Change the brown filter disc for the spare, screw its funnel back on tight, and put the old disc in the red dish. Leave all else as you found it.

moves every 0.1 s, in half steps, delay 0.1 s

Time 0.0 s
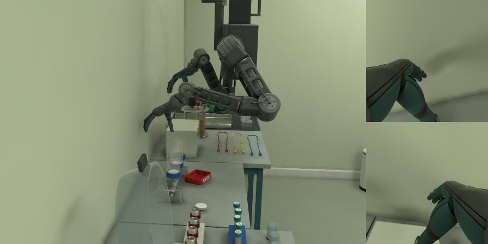C514 R495596807490598482409498541096t515488623i521606624m504606625r487607622e564617852 L474622709489599510598510517096t515512623i521394624m504394625r487393622e592593691

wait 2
Ri501500500r500489501
Ri502500500m501500500r500458494
Rm502500500r502437467
Rm502500500r503452448
Ri501500500r502481459
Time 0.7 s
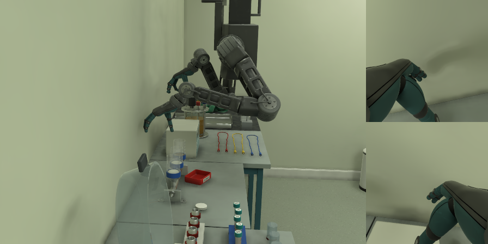C514 R495596807490598482409498541096t515488623i523606624m506606625r489542589e564617852 L474621709489599510598510517096t515512623i521394624m504394625r487393622e592593691

Rr501497481
Rr500499493
Rr500500495
Lm500502500
Li498500500m500519499r500511501
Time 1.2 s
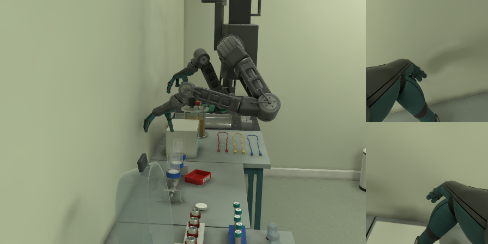C514 R495596807490598482409498541096t515488623i524605624m506606625r490540567e564617852 L474621709489599510598510517096t515512623i521394624m504394625r487393622e592593691

Li496500500m500544485r500542494
Li495500500m502554462r502563467
Lm502539457r503549448
Li498500500m502516471r502521458
Lr501502478
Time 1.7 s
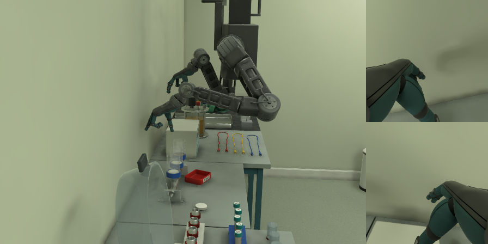C514 R495596807490598482409498541096t515488623i524605624m506606625r490540566e564617852 L474621709489599510598510517072t515512623i516396624m506455584r490460579e592593691

Lm500501494
Lm500500495r500499496
R500496500 L500496500
R500484500e500484500 L500484500e500484500
R500470500e501468501 L500470500e500468500
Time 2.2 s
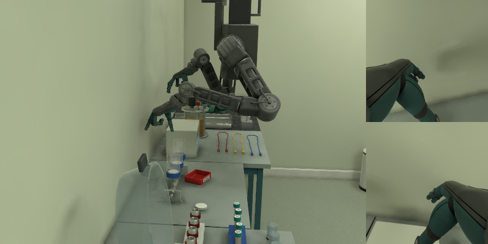C514 R495596807490598483409498541096t515488623i524605624m506606625r490540566e564617852 L474621709489599510598510517072t515512623i515394624m506457574r490460566e592593691

R500456500e500458500 L500456500e500458500
R500448500e493456493 L500448500e497458497
R500448500e495456491 L500448500e497456497
R500456500e500458497 L499456499e499458499
R500460500e501458501 L500462500e500458500
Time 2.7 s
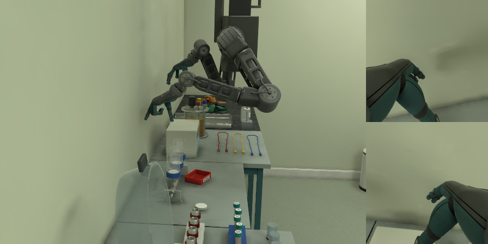C514 R495583807490598482409498541096t515488623i524605624m506606625r490540566e563606850 L474608709489599510598510517072t515512623i515394624m506457574r490460566e591583691

R500458500e500456500 L500458500e500458500
R500460500e500458503 L500458500e501456501
R500458500e500458500 L500458500e500458500
R500458500e500458500 L501460501e500458500
R500458500e500458503 L500458500e501458501
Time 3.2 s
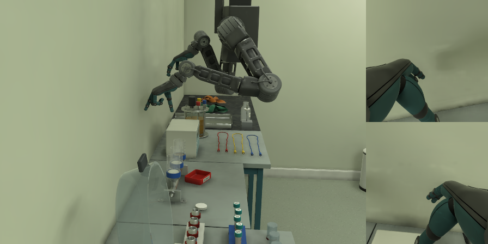C514 R495572807490598482409498541096t515488623i524605624m506606625r490540566e563595850 L474597709489599510598510517072t515512623i515394624m506457574r490460566e591572691

R500468500e505458509 L500466500e503458503
R500480500e510468510 L500480500e503468503
hold
hold
hold
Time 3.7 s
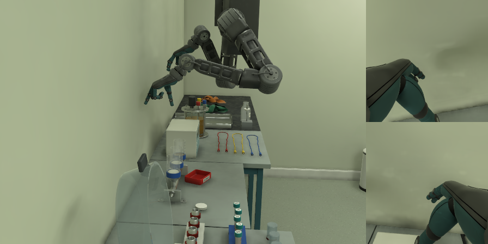C514 R495567807490598482409498541096t515488623i524605624m506606625r490540566e564586852 L474592709489599510598509517072t515512623i515394624m506457574r490460566e592563691

hold
hold
B500502500
B500508500
B500518500
B500530500
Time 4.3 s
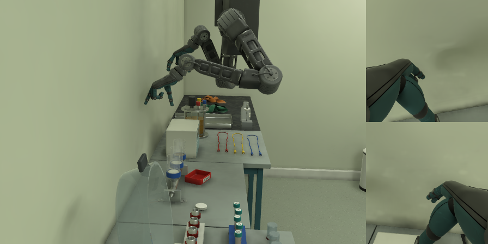C514 R495566806490598483409498541096t515488623i524605624m506606625r490540566e564587851 L474592709489599510598509517072t515512623i515394624m506457574r490460566e592563690

B499540501
B499548501
B500555500
B500561500
B499565501
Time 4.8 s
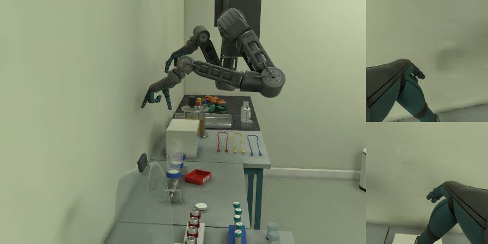C514 R493566785490598482409498541096t515488623i524605624m506606625r490540566e562587829 L472592687489599510598510517072t515512623i515394624m506457574r490460566e589563669

B499568501
B500569501
B500569500
B500567500
B500563501
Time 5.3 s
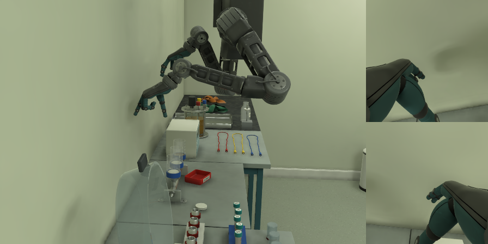C514 R489566748490598482409498541096t515488623i524605624m506606625r490540566e558587793 L468591650489599510598510517072t515512623i515394624m506457574r490460566e586563633

B499557501
B499550500
B500542500
B500533500
B500524501
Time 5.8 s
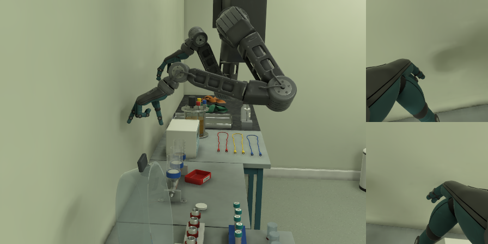C514 R486566719490598482409498541096t515488623i524605624m506606625r490540566e555587764 L466591621489599510598510517072t515512623i515394624m506457574r490460566e583563604

B500513500
hold
hold
hold
hold
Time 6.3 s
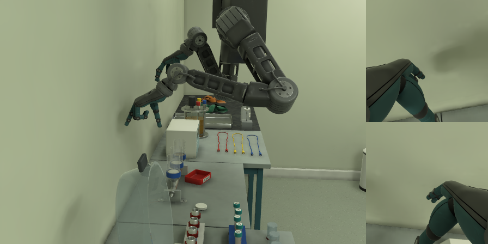C514 R486566713490598483409498541096t515488623i524605624m506606625r490540566e554587758 L465592615489599510598509517072t515512623i515394624m506457574r490460566e583563597

R500500500
hold
hold
hold
Le500478473
Le498454445
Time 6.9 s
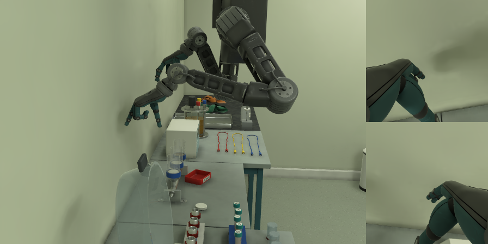C514 R486566713490598482409498541096t515488623i524605624m506606625r490540566e554587758 L465591615489599510598510517072t515512623i515394624m506457574r490460566e583563598

L500500497e493440433
Le490436436
Le487434441
Le482436446
L501500499e481436450
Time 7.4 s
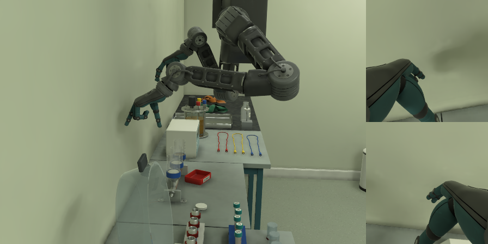C514 R486566713490598482409498541096t515488623i524605624m506606625r490540566e554586758 L465591615489599510598510517072t515512623i515394624m506457574r490460566e580548582

Le478436455
Le473436459
R500502500t500505501i500493501m500494500 L500504500497500500500t500495501i500505501e470444465
R503514497501504499500t500512501i500485501m500488500 L501522501492502497500t500488502i500511502e467468476
R507528496503508497500t500512501i500486500m500488500 L504544504485506495500t500486501i500514501e465492486
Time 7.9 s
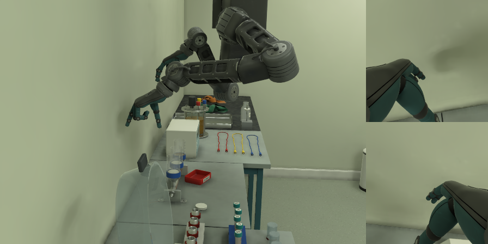C514 R486567713490598482409498541095t515491624i524600625m506602625r490540566e554587758 L465592615489599509598510516066t515509624i515398625m506457574r490460566e574532570

R510546493504514499500t500512500i500496500m500488500 L514572509473512492500t500488500i500513500e455504487
R513560491506518497500t500505500i500497500m500495500 L525592512464518490500t500490500i500511500e447510487
R515572489506520495500t500501500i500498500m501500500 L541596514458524490500t500495500i500505500e452512490
R516576488506522495500t500507500i500493500m500498500r500500499 L556594516458530493500e469518499
R519580488506522495500t500501500i500499500m500499500r500500499 L572588518459538494500t500491500i500508500m500500499r500500499e491520505
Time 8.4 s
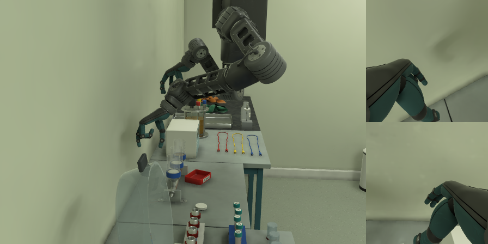C514 R489582711491599488416499554071t515503624i524589625m507591625r490540566e561587760 L472613616495598481600505499041t515492625i515416625m506457574r490460566e562532567

R519580488506522495500t500508500i500497500m500495500 L583580521461544496500t500498500i500501500m500499500r500500501e510520510
R516580488506522495500t500498500i500502500m500499500r500500501 L591568525465550497500t500492499i500509499m500500499r500500499
R516578488506522495500t500498500 L597558528470554500500t500502500i500497500m500500501r500500501
R517578486506522495500 L599544531476560503500e521480497
R516578488505522493500e512498483 L599532533483564505500e498466486
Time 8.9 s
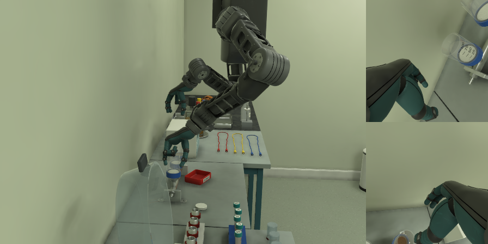C514 R493603708494600495428499570066t515506624i524588625m506588625r490540566e569586758 L495631621481587455590497456034t515487625i515420625m506456574r490460566e565536569

R513572488503520494500e499500490 L593520536490564507500e465460477
R512564489503518494500e486502497 L586510540495564507500e446464477
R512552492503516494500e477502502 L572504537501556507500e444470481
R509542495502512496500e474502505 L557500529504546504500e454480488
R506532497503508497500e484502501 L540500523503534503500e466488493
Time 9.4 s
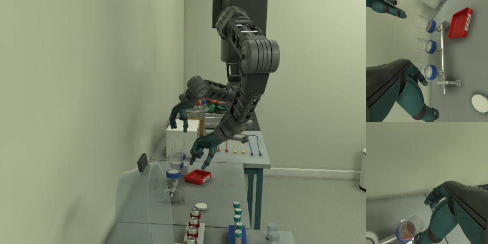C514 R497620705499600499441500581067t515506624i524588625m506588625r490540566e568586756 L516635631453582468554498416038t515489625i515417626m506456574r490460566e557527565

R503524497501506499500e496500496 L525500515503524503500e476494495
R503510497 L512498508501512501500
R501502499
hold
hold
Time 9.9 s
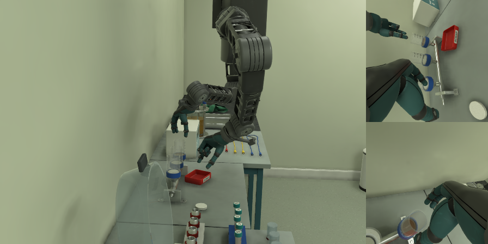C514 R498624705500600500444500583067t515506624i524588625m506588625r490540566e567586756 L521635634448582476541500409038t515489625i515417626m506456574r490460566e552526564

hold
hold
R496518504t500504500i500498500m500498500r500500499
R491536508t501515499i500493500m500493499r500500498
R493550510t500505500i500497500m500497500r500500499
R495554507t501517498i499490499m500490498r500500498
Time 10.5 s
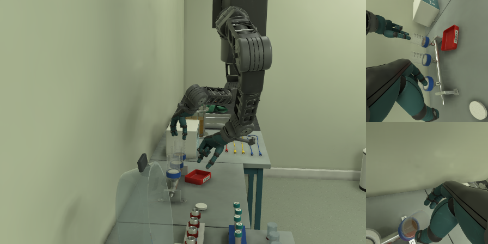C514 R497629706500600500444500583054t516515624i524584625m506584625r490540565e567586757 L521635634448582476541500409038t515489625i515417626m506456574r490460566e552526564

R497546503t499494500i500501500m500501500r500500501
R498534504
R498518504t499494500
Rt500497500
hold
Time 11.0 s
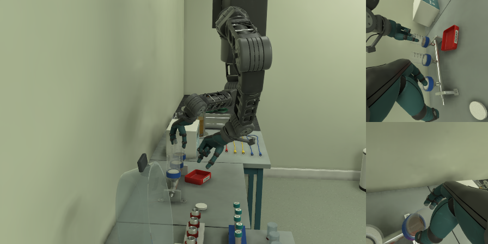C514 R496638706500600500444500583060t515509624i524584625m506584625r490540566e567586757 L521635634448582476541500409038t515489625i515417626m506456574r490460566e552526564

R500500500t500501500
Rt500507500i500494500m500494500
Rt500513500i500488500m500488500
R500500497500498500500t500508500i500488500m500488500
Rt500507500i500500499m500501500r500500499
R500500500500496500500t501521497i499496499m500496498r500500497
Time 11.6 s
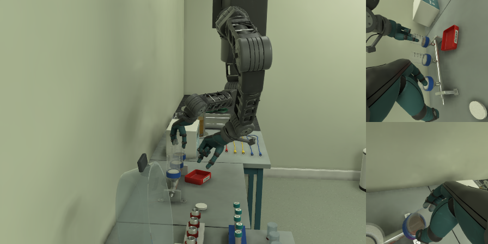C514 R496638706500600500444500583048t515513625i524576626m506576625r490540566e567586757 L521635634448582476541500409038t515489625i515417626m506456574r490460566e552526564

R500500500500494500500t503534492i499489498m499489496
R499500501500494500500t503534491i499486498m499486496r500500497
R497500503500488500500t502536490i498481496m500481495r500500497
R497500503500480500500
R497500503500462500500t501536489m500482495r500500497e490504548
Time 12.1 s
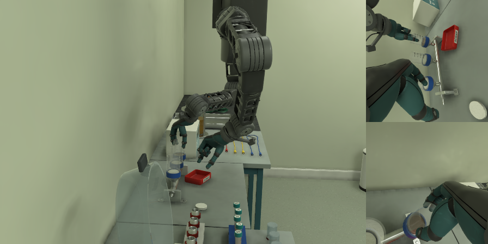C514 R497638705500600500439500579046t517516624i523577625m506577625r490540562e567586759 L521635634448582476541500409038t515489625i515417626m506456574r490460566e552526564

R497500500500444500500t498537489m500484495
R496500501500420500500r500501497
R496500501500402500500e470490618
R499500501499392501500
R498500504499390501500t498537489i499482496r500501499e444468625
